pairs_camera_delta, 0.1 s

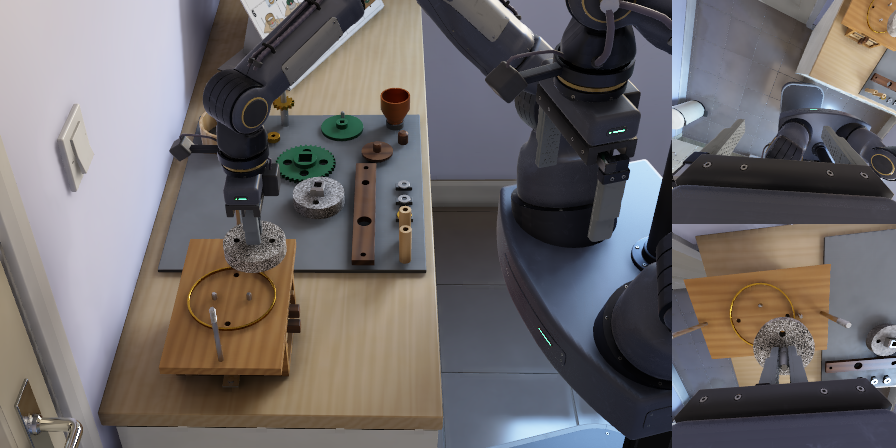R -119 11 1356, 4 76 65, 5 -65 76, 12. L 232 -34 917, 4 76 65, -25 -62 74, 110. Base. Camera 1070, -4 -76 -65

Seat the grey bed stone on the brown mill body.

R: position x=-29 y=+36 z=-7 rotation rx=-0.2 ry=-0.2 rz=+0.2 grip=-11 | L: position x=+0 y=+0 z=+0 | base forward=+0 left=+0 turn_left=+0.0
